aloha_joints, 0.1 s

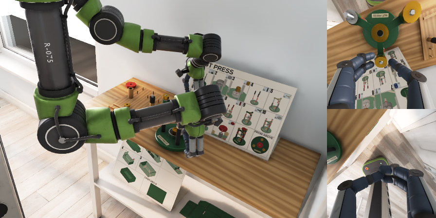R joints 18 -7 108 41 -99 96, 422 -256 177, 0 0 -100, -28 -96 0, 0, tips 0 -4 128, 12 4 130, -12 5 130. L joints -29 38 48 -37 -103 -68, 612 -3 196, 0 0 -100, 7 100 0, 31, tips 0 24 145, 12 -23 146, -12 -24 147. Torso joints 828. Base. Camera -32 -770 770, 47 69 -55, 85 -52 7
[-0.512, 0.667, 0.841, -0.642, -1.801, -1.180, 0.24, 0.000, 0.024, 0.145, 0.012, -0.023, 0.146, -0.012, -0.024, 0.147, 0.311, -0.124, 1.884, 0.713, -1.726, 1.673, 0.00, 0.000, -0.004, 0.128, 0.012, 0.004, 0.130, -0.012, 0.005, 0.130, 0.828, 0.000, 0.000, 0.000]

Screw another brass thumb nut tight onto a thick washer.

[-0.512, 0.667, 0.842, -0.642, -1.801, -1.180, 0.20, 0.000, 0.020, 0.145, 0.012, -0.019, 0.146, -0.012, -0.019, 0.147, 0.311, -0.124, 1.884, 0.713, -1.726, 1.673, 0.00, 0.000, -0.004, 0.128, 0.012, 0.004, 0.130, -0.012, 0.005, 0.130, 0.828, 0.000, 0.000, 0.000]
